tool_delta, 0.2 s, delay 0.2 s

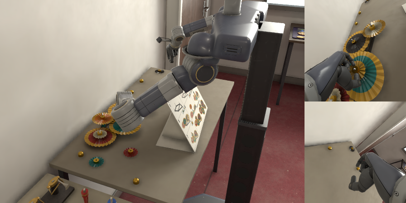R 109 733 1744, 0 100 -1, -16 0 99, 19, tips 17 23 106, 17 71 108, 6 44 74, -10 40 66, -22 39 60. L -142 883 1297, 0 100 0, 28 0 -96, 15, tips 17 -26 107, 18 -67 108, 6 -45 63, -10 -43 56, -22 -42 51. Base. Camera 1735, 0 50 86, 100 0 0

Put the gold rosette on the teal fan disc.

R500500500500500500501t500500500i500500500m500500500r500500500l500500500 L500500500500500500506t500504499i499494499m500501510r500503506l501503506 B500500500
